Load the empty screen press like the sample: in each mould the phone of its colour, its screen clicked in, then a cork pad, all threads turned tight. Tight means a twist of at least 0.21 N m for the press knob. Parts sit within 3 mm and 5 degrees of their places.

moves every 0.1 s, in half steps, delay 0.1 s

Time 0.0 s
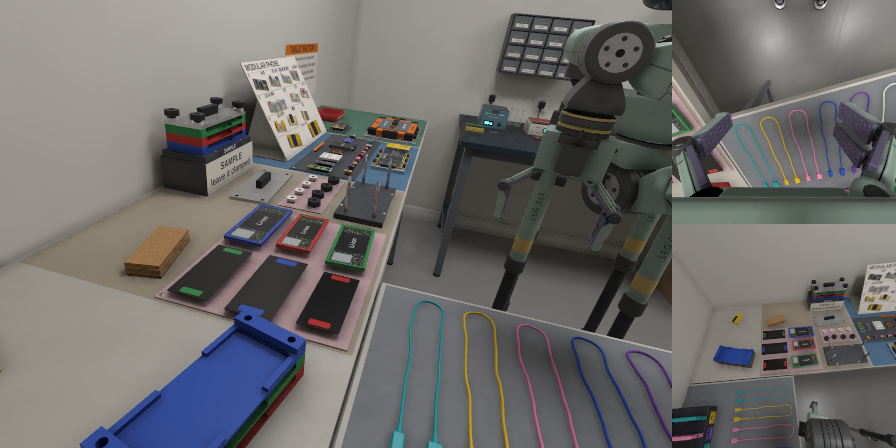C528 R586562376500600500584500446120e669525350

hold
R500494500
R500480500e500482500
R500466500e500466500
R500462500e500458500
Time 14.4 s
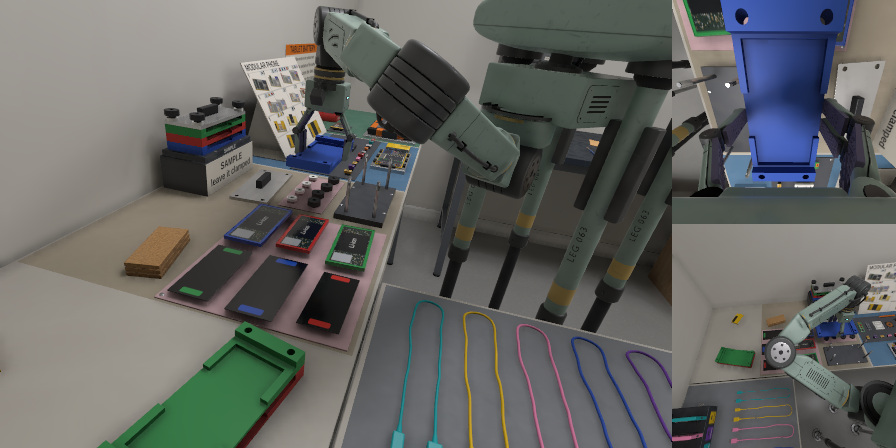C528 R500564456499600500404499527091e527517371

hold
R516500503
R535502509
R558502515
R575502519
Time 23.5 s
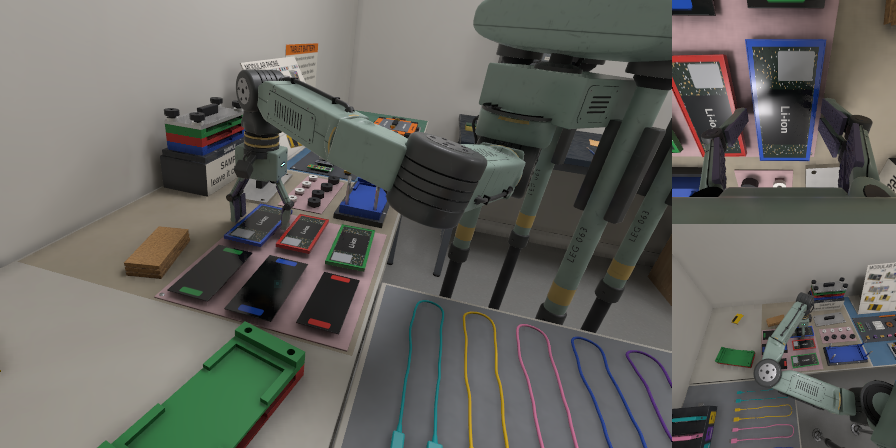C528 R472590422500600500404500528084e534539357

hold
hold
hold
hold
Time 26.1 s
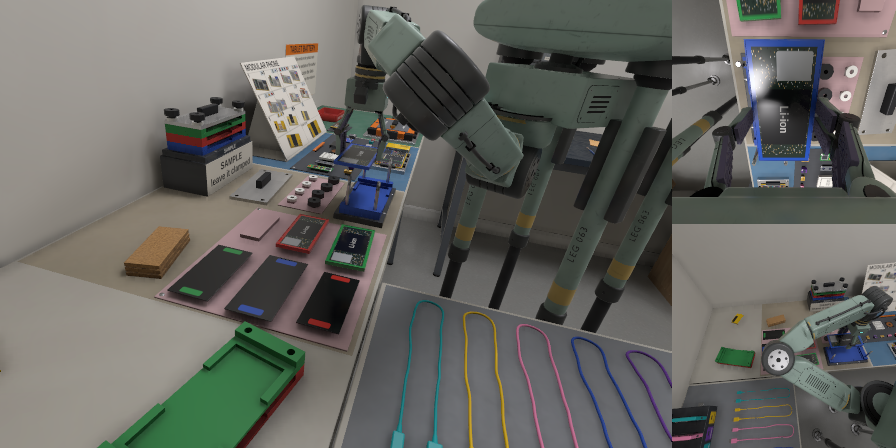C528 R525563460499600500404499527075e529516371

R536586528
R517592511
R505576504
R502554501
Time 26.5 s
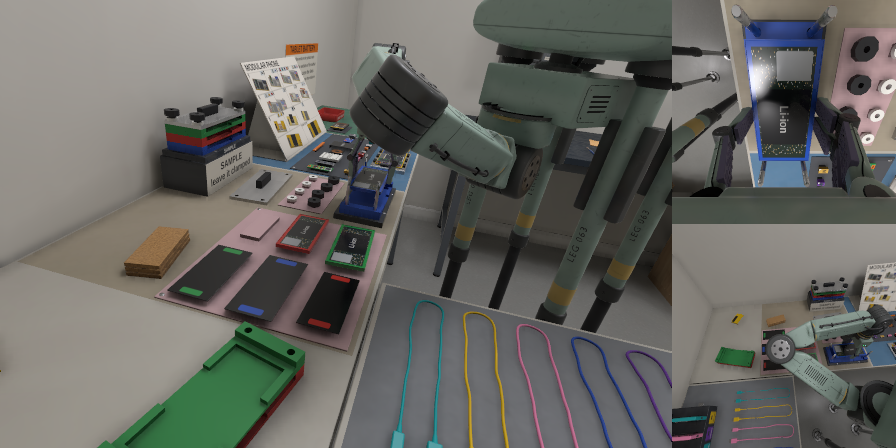C528 R530581464500600500404500527075e522524374

R500536500
R500518500
hold
hold
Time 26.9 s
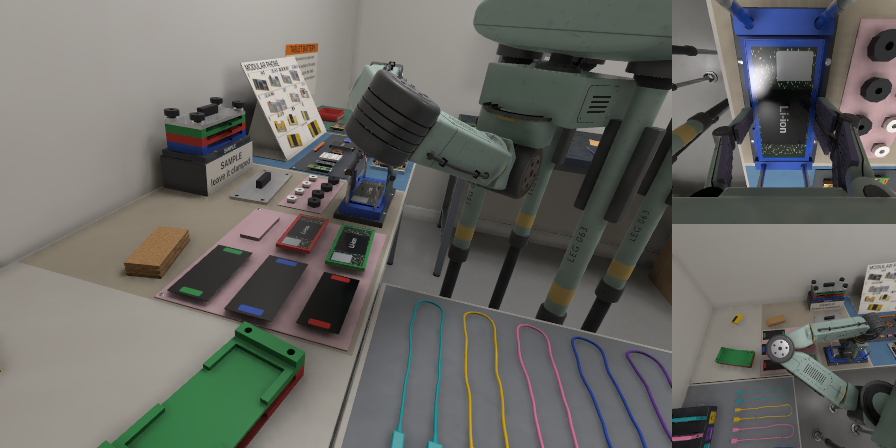C528 R530586464500600500404500527075e521526374

hold
R500504500
R500510500
R500514500e501498498
R500512500
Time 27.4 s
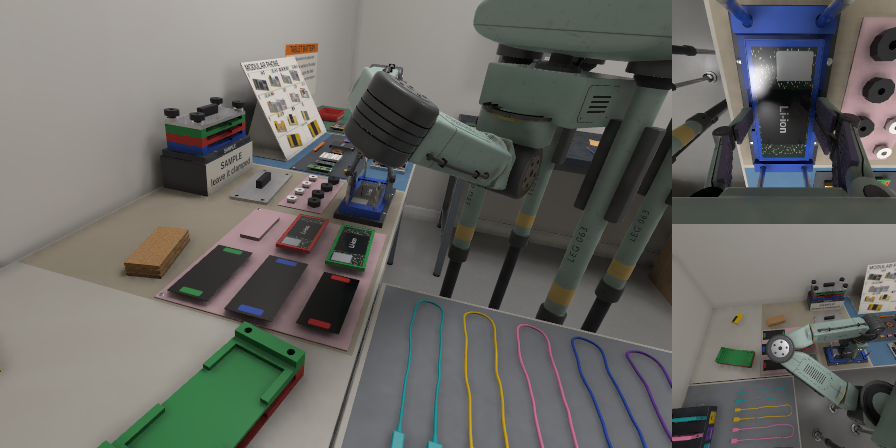C528 R530588464500600500404500528075e521526374

hold
R500502500
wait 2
R500502500500500500510
hold
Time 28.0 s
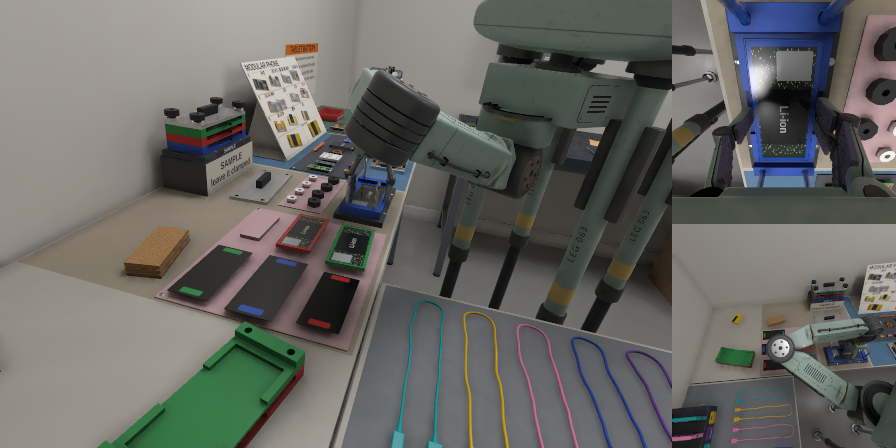C528 R530589464500600500404500528076e521526374

hold
hold
hold
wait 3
R498476499
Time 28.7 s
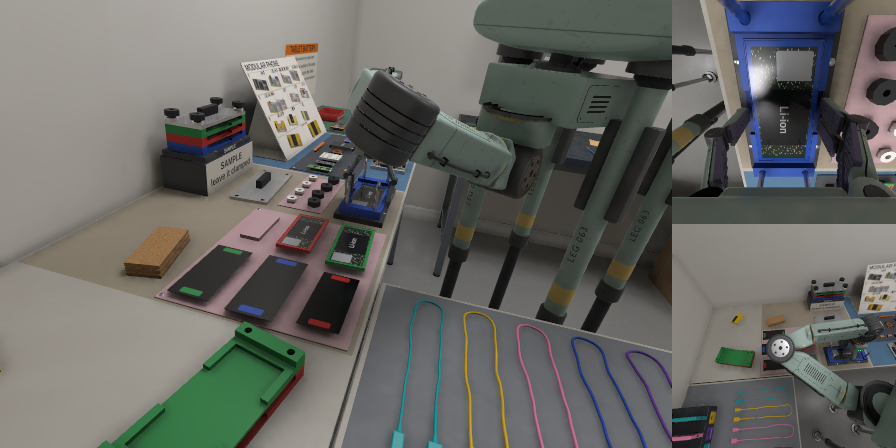C528 R530589464500600500404500528086e521526374

R497452495
R488430474
R478422452
R469422437e551500449
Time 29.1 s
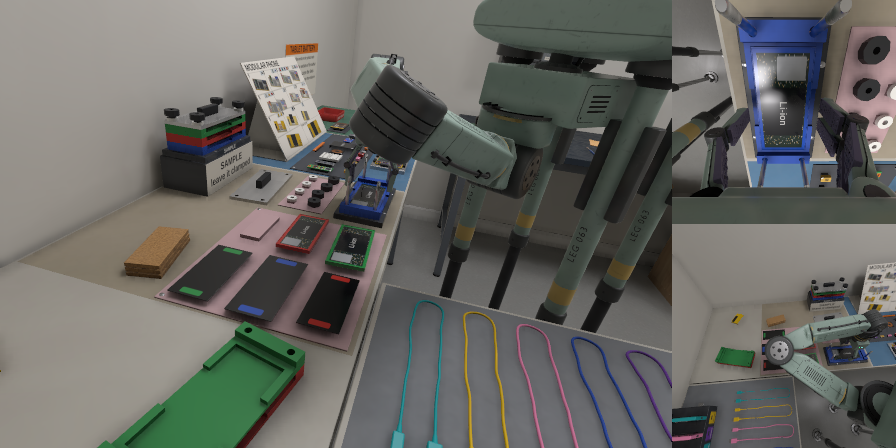C528 R528578460500600500404500528086e526525368

R464430428e554506449
R458450414e561516444
R454476403e576510441
R452498402e590494443
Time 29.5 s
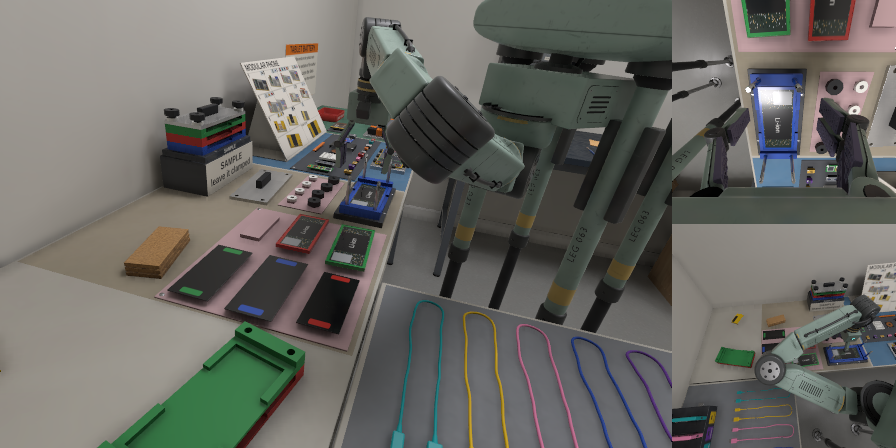C528 R520565444500600501404500528086e539527356

R452510399e590498450
R452520402e579500462
R451526403e571504469
R451528403e556516474
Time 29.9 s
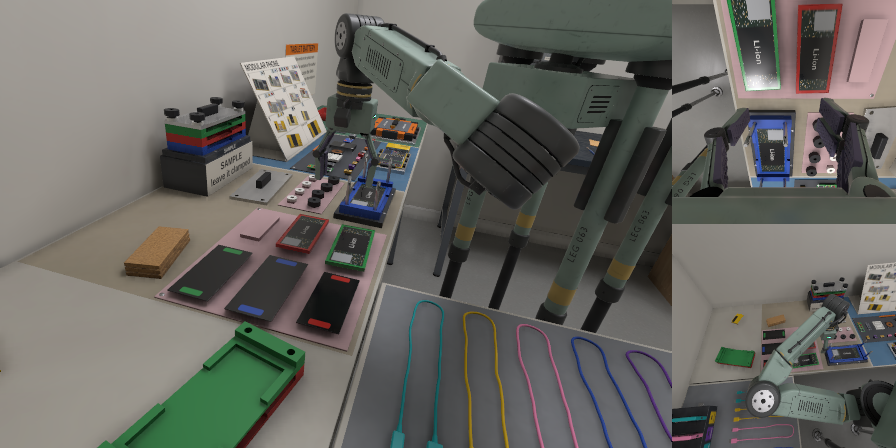C528 R509568423500600501404500528086e557527347

R453530405e551510480
R453530405e547500485
R454528403e537508487
R454528403e523522488
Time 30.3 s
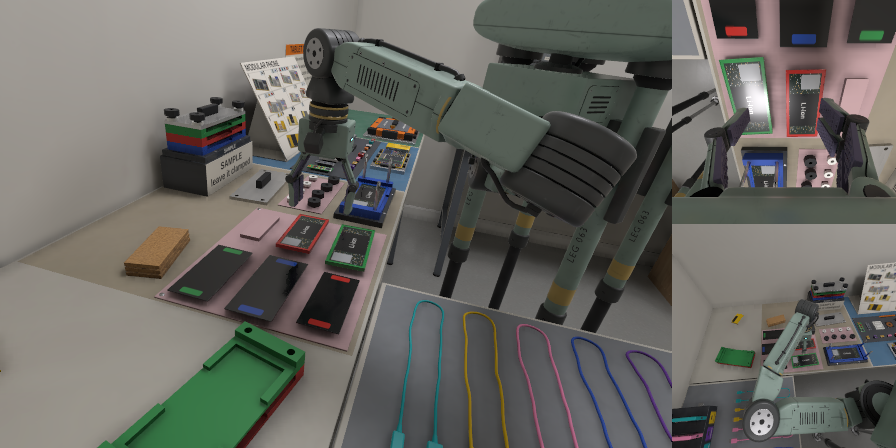C528 R499574403501600501404500528086e566530343

R451530403e515528489
R453530405e506526492
R454530409e502524494
R461528422
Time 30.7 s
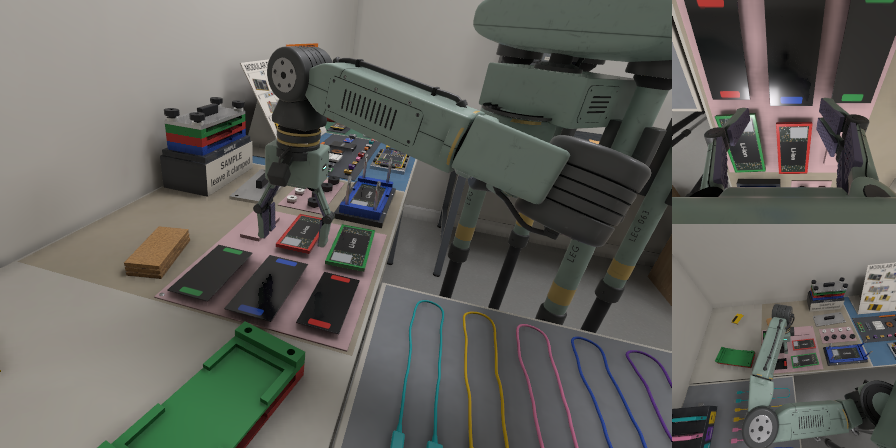C528 R489580383501600501404500528086e568536342

R468526442
R482522466
R493516489
R498512499
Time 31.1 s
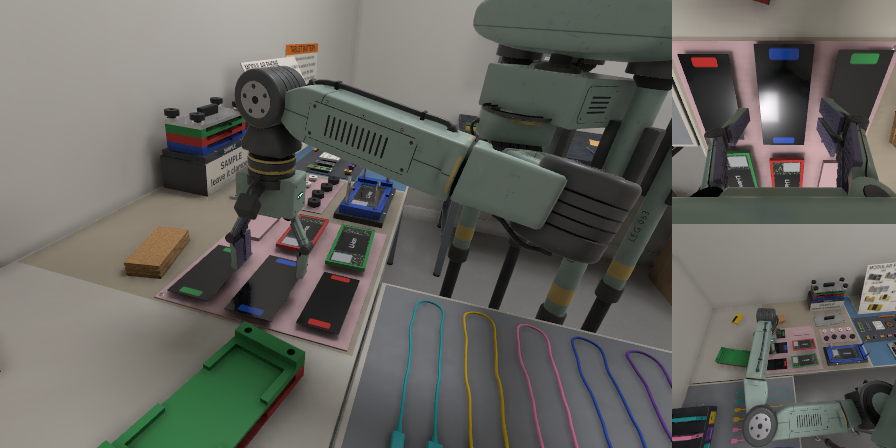C528 R483585372500600501404500528086e567539341

hold
hold
R500500500
hold
hold
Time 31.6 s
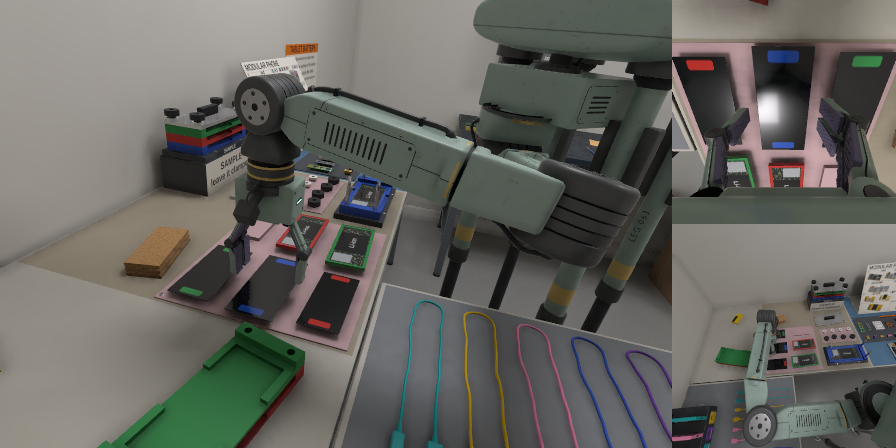C528 R483586372500600500404500528086e567539341

R502512501
R503524503
R502526501
R500520500
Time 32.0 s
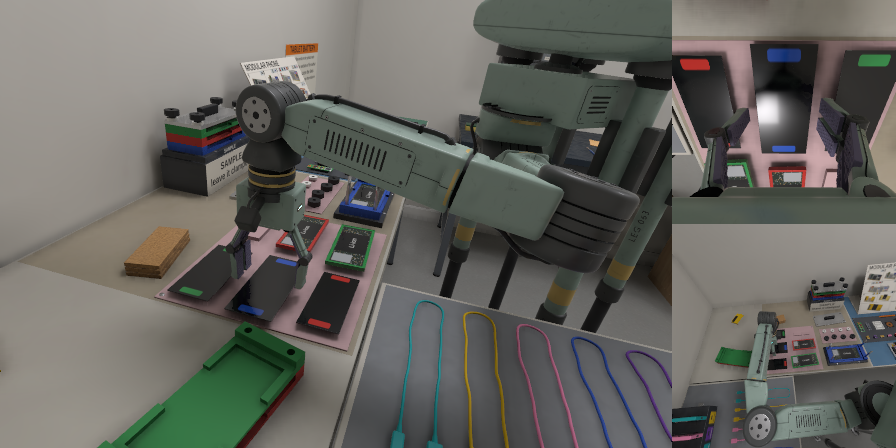C528 R484590373500600500404500528086e567541341

R500512500
hold
hold
R500500500500500500483
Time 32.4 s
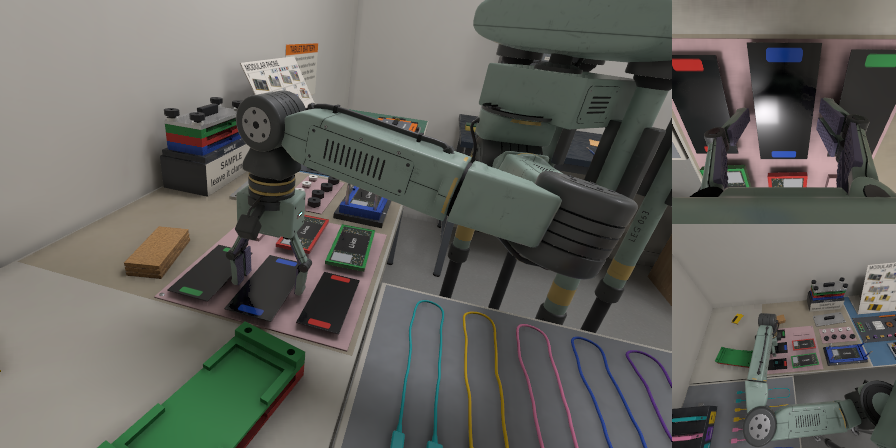C528 R484591373500600500404500528086e567542340

Re503494500
hold
hold
hold
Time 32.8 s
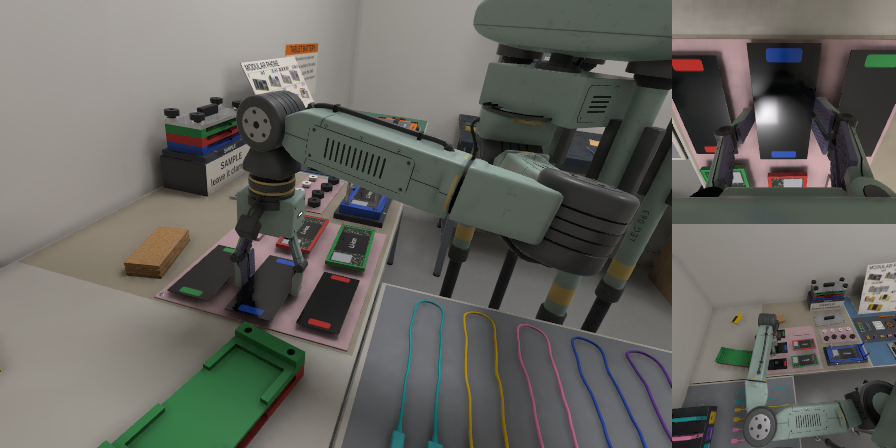C528 R484591373500600500404500528072e568542341

hold
R500500500500500500496
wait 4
R500478500
R500454500
R500424503e496462507
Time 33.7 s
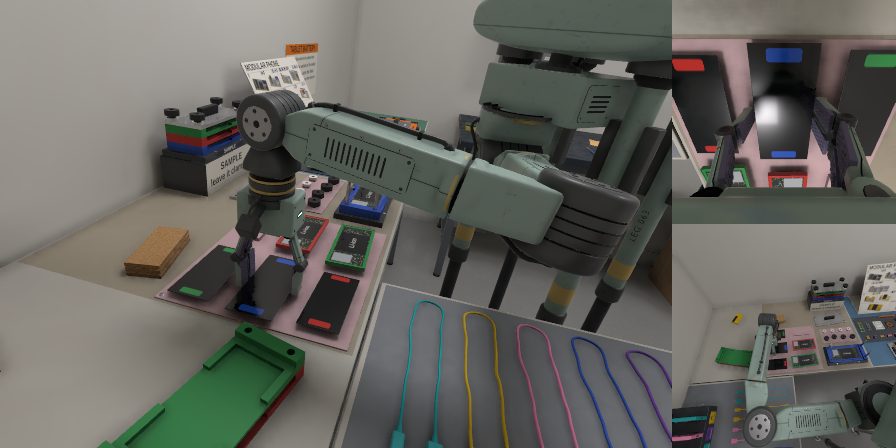C528 R484588373500600500404500528072e567540341

R504408508e495448512
R517416533e498452512
R530438560e502462510
R541462582e502472507
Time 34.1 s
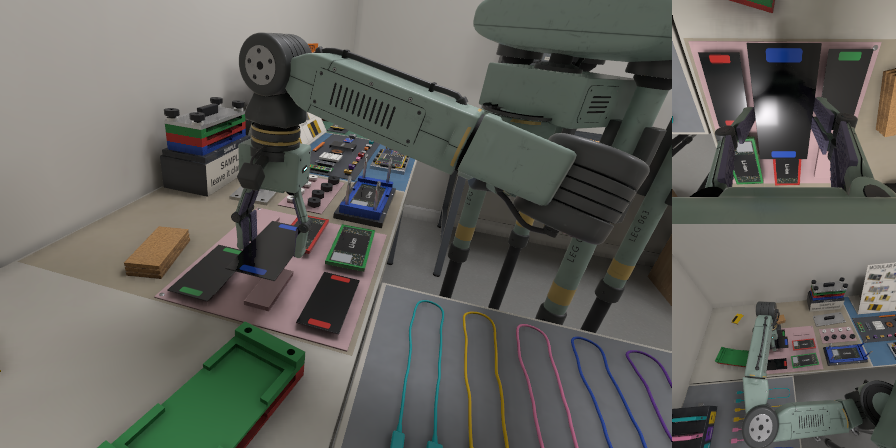C528 R486571377500600500404500528072e567530343

R544480590e499478507
R546486597e496478507
R547488595e489480509
R547488595e485476511
